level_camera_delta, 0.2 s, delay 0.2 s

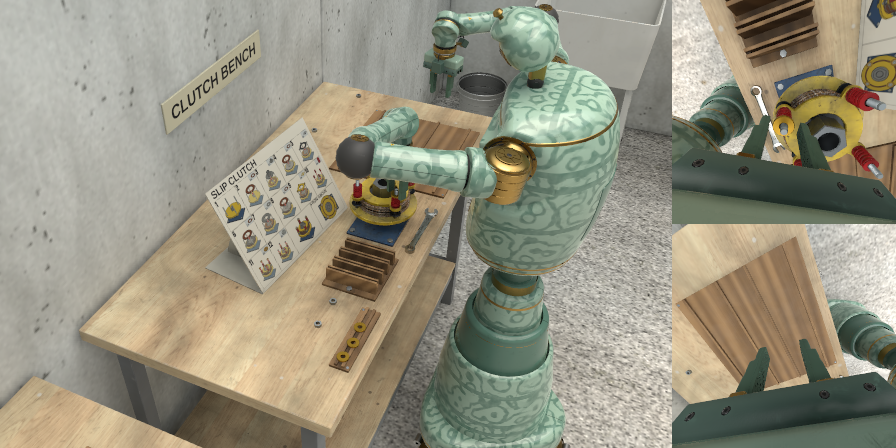R 317 1057 1946, 0 100 0, 81 0 -58, 43. L 155 1119 1513, 0 100 -1, -58 1 81, 39. Base. Camera 1273, 0 63 78, 100 1 0

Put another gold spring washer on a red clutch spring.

R500500500 L495465486500498500505
